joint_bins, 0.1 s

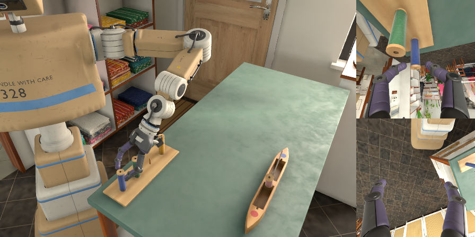R joints 150 11 -124 93 -70 56 74, 372 -171 321, 0 0 -100, 0 100 0, 126, tips 0 -74 146, 0 74 147. L joints 100 63 -112 121 -37 8 -18, 367 196 92, 16 -62 -77, 97 24 0, 39, tips 0 29 146, 0 -27 146. Torso joints 478. Base. Camera 977 118 740, -74 32 -60, 39 92 1

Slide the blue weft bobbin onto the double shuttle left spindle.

128 128 128 128 128 128 128 255 128 128 128 128 128 128 126 127 128 127 130 127 127 80 128 128 128 128 128 128 128 128 128 128
